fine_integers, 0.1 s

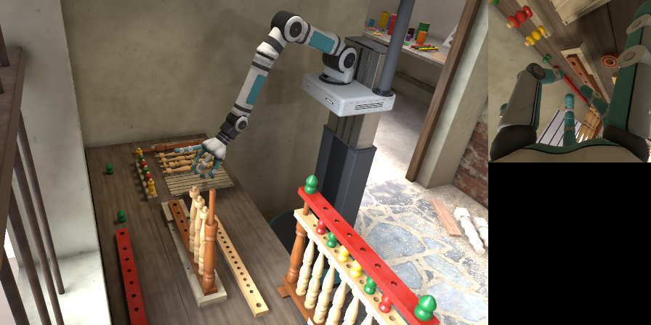R 747 147 144, 69 17 -71, -17 98 7, 39, tips 0 -28 147, 112 -36 130, 16 22 146, -16 22 146, -112 -37 130. Base. Camera 1140 1407 1004, -36 -77 -52, -92 38 7
74667,14721,14445,-1621,23540,1627,3894,0,-2758,14659,11175,-3616,13027,1605,2204,14624,-1627,2226,14638,-11240,-3681,12954,0,0,0

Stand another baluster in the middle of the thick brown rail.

74657,10923,13393,-1537,25156,916,3949,0,-2777,14665,11375,-3716,12827,1618,2236,14636,-1650,2275,14612,-11256,-3694,12937,17,22,0
